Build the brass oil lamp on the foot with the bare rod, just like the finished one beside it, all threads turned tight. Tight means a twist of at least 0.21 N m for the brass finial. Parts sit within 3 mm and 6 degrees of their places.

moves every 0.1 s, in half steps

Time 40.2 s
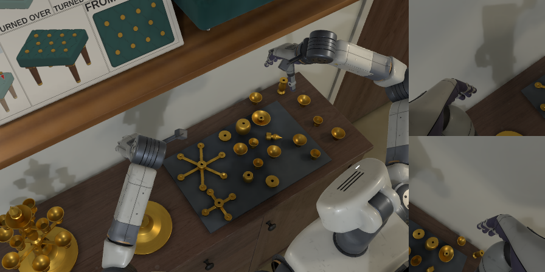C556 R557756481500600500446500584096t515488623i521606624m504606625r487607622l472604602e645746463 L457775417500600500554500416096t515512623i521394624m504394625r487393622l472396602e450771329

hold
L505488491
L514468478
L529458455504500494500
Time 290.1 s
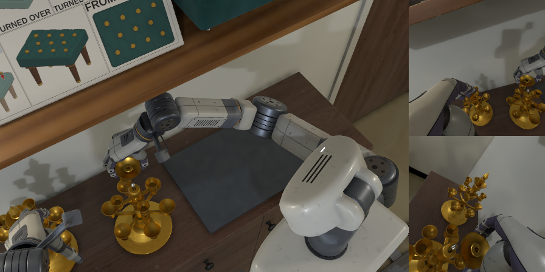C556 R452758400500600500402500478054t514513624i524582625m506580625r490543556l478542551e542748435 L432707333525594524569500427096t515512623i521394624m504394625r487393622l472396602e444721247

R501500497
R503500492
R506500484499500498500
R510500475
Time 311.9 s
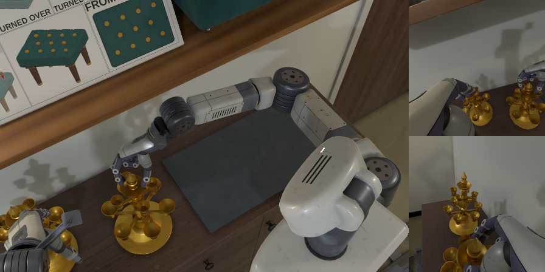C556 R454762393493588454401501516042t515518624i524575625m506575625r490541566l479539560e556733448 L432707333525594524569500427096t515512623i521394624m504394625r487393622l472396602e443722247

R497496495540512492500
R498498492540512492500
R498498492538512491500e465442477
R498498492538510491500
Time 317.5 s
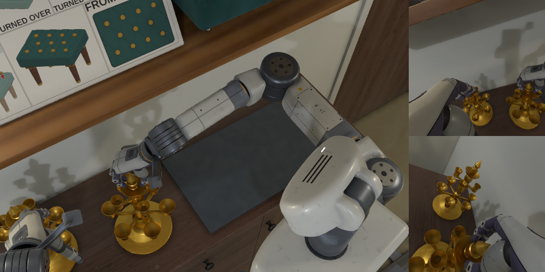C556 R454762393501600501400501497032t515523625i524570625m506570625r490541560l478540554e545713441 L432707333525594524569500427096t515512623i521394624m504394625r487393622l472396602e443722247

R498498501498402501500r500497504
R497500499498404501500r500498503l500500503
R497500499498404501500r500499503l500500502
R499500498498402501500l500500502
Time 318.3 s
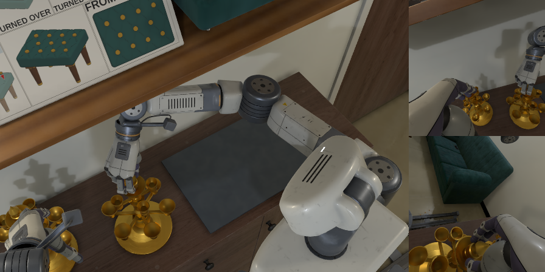C556 R454762393500600500485500401025t516527625i524568626m506567626r490540566l479539560e535725433 L432707333525594523569500427096t515512623i521394624m504394625r487393622l472396602e443722247

R499498498500400500500t500503499e421478405
R499500498500428500500t500510498i500495499m500495498r500500498l500501498
R500500500503480501500t501516495i499493498m500493497r500500497l500500497
R500502500502530499500t500518495i499493498m500493497
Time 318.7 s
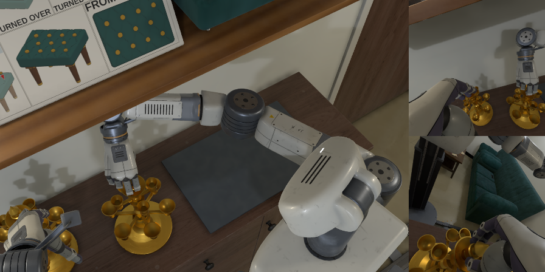C556 R454762393500600500521500402020t516529624i524564625m506564625r490540564l479539558e524723419 L432707333525594524569500427096t515512623i521394624m504394625r487393622l472396602e443722247

R501502502503578501500t500517495r500500497l501500497e564510583
R501502502503606501500t500511497i500497499m500496499r500500497 Le503498496
R500502500501616502500t500510497m500497499l501501498
R500502500498618501500t501510497i499496499m500495498r500500497l500500498
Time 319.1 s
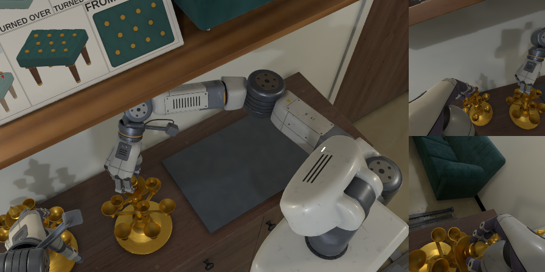C556 R454762393500600501454501411021t515529624i524565625m506565625r491540561l479540555e537723435 L432707333525594524569500427096t515512623i521394624m504394625r487393622l472396602e444721247

R500502500498610501500t501511497i499495499m500494498l500500498e567458552
R500502500498600501500t501513497i499495499r499500497l500500498
R498502501500596500500t502514496i499494499m500493498r499501498l500501498
R500502500500594500500t501512497i499495499m500494498
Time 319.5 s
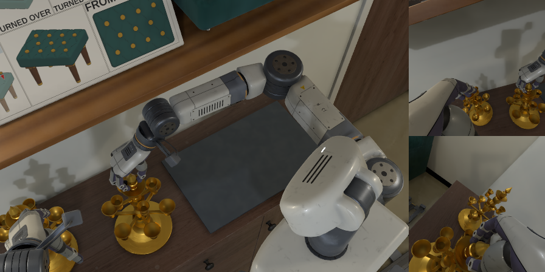C556 R454762393500600500409500459020t515529624i524565625m506564625r490540558l479540552e548713442 L432707333525594524569500427096t515512623i521394624m504394625r487393622l472396602e444722247

R500502500500592500500t501510497i499496499m500495498r500501499l500501499e497460490
R498502501500596500500t501509498m500496499r500501499l500501499e481504487
R498502501500608500500e461512474
R498502501500616500500t502511497m500495498r500501499l500501499
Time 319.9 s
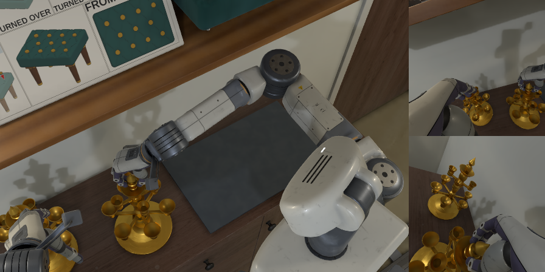C556 R454762393500600500401500515021t515529624i524565625m506565625r490541557l478541552e545710440 L432707333525594524569500427096t515512623i521394624m504394625r487393622l472396602e443722247

R498502501501622502500r500502499
R498502501500622500500
R498500501500624500500
R499500503502612499500t501506499i500498500m500498500
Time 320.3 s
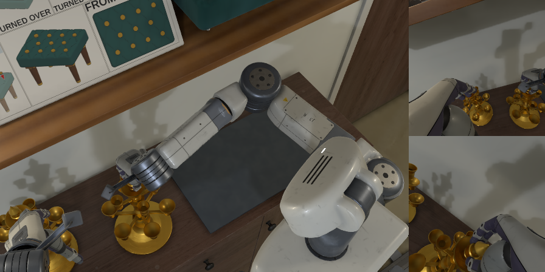C556 R454762392499600500451500587021t516529624i524565625m506564625r490543556l478542551e532708427 L432707333525594524569500427096t515512623i521394624m504394625r487393622l472396602e443722247

R499500503502588499500t500501500i500501500m500500501r500499500
Rt500498500i500503500m500502500
R501500502499496498500t500497500i500505500m500504500
R501500502499444498500t501497499m500505499
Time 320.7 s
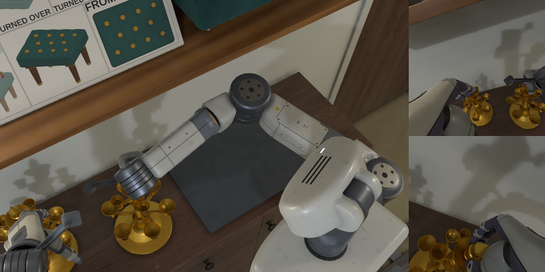C556 R454762393500600500470499595027t515525625i524568625m507567625r490542556l478542551e526709420 L432707333525594524569500427096t515512623i521394624m504394625r487393622l472396602e443722247

R501500502499408498500t501498500i500502500
R501500502499388498500t500498500i500501500m500502500r500499502l500499501e569500580
R502500499497380499500r500498503l500500503
R500500500498378501500i500501500r500499506l500500503e572522572
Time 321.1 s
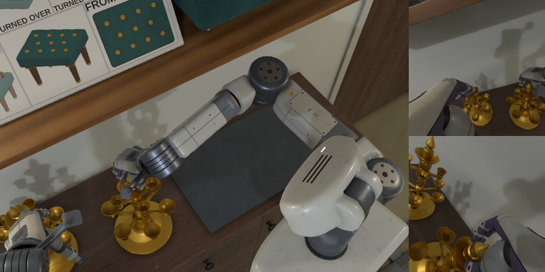C556 R454762393501600500413500549032t516523624i524570625m507570625r490540558l478541553e537709433 L432707333525594524569500427096t515512623i521394624m504394625r487393622l472396602e444722247

R499502498498380501500m500501500l500499503
R500500500498388501500r500500503l501497504e551518542
R500500500498396501500r500500502
R498496501498402501500r500500502l501499504
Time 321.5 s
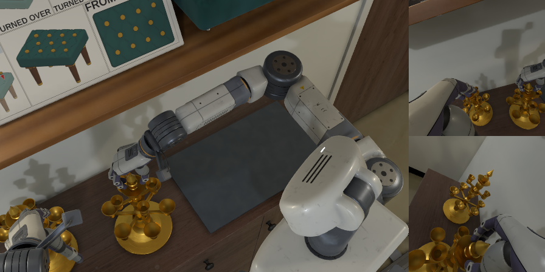C556 R454762393500600501402500478033t515523624i524570625m507571625r490540563l479539557e547714442 L432707333525594524569500427096t515512623i521394624m504394625r487393622l472396602e443722247

R497500499497404499500r500500502l500500502
R498500501498404501500r500500502l500500502e480540490
R497500499498400501500r500500502 Le502498499
R498498501500394500500
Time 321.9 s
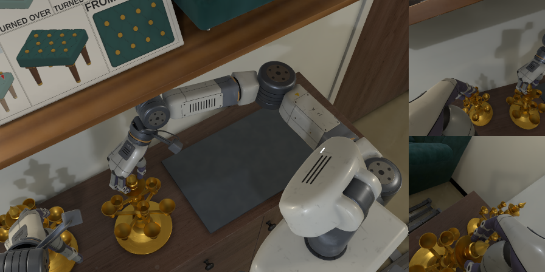C556 R454762393500600500436500423033t515523624i524570625m507571625r490540565l479539559e545722441 L432707333525594524569500427096t515512623i521394624m504394625r487393622l472396602e443722247

R499498498500386500500t500505500i500496500m500496500
R501502497500380500500e415510419
R499500498500384500500t500505500i500496500m500496500
R499498498500404500500t499501500i500499500
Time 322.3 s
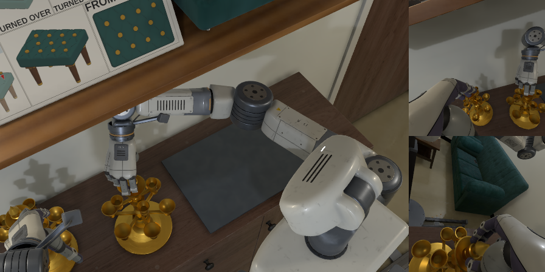C556 R454762393500600499507500400024t516527625i524566625m507567625r490540566l479539559e530725427 L432707333525594523569500427096t515512623i521394624m504394625r487393622l472396602e444721246

R499498498500438500500t500510497i499496499m500496499r500500499l500500499
R500498500503490501500t501523492i498490497m499491496r500500497l501500497e495490489
R501500502503540501500t502529489i498487496m499488495
R503500501503584501500t502526490i499489496m499491496r500500497l501501497e567506590
